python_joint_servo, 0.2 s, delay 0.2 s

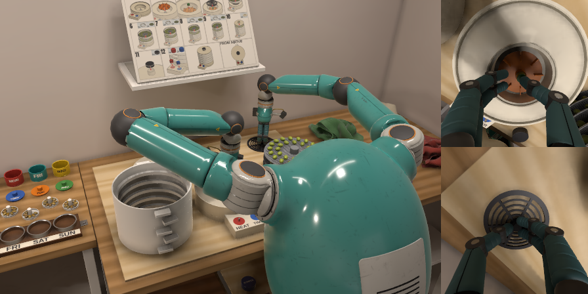R joints 109 39 -91 57 -75 80 69, 625 -128 30, -2 2 -100, -86 51 2, 6, tips 0 -11 145, 12 12 146, -12 13 146. L joints 112 72 -84 139 -85 78 46, 338 154 74, 6 1 -100, 70 -72 3, 18, tips 0 17 145, 12 -18 146, -12 -18 146. Torso joints 436. Base. Camera -628 604 874, 78 -34 -52, -39 -92 1
right.servo_j([1.908, 0.687, -1.586, 0.989, -1.306, 1.395, 1.206])
right.gripper.move(0.006)
right.move_thumb(0.000, -0.011, 0.145)
right.move_index(0.012, 0.012, 0.146)
right.move_middle(-0.012, 0.013, 0.146)
left.servo_j([1.960, 1.249, -1.473, 2.426, -1.485, 1.365, 0.795])
left.gripper.move(0.018)
left.move_thumb(0.000, 0.017, 0.145)
left.move_index(0.012, -0.018, 0.146)
left.move_middle(-0.012, -0.018, 0.146)
torso.move(0.436)
base.move(0.000, 0.000, 0.000)

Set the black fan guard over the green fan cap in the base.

right.servo_j([1.907, 0.685, -1.585, 0.985, -1.305, 1.395, 1.203])
right.gripper.move(0.000)
right.move_thumb(0.000, -0.005, 0.143)
right.move_index(0.012, 0.008, 0.145)
right.move_middle(-0.012, 0.008, 0.145)
left.servo_j([1.971, 1.227, -1.478, 2.403, -1.452, 1.396, 0.787])
left.gripper.move(0.021)
left.move_thumb(0.000, 0.021, 0.146)
left.move_index(0.012, -0.017, 0.146)
left.move_middle(-0.012, -0.017, 0.146)
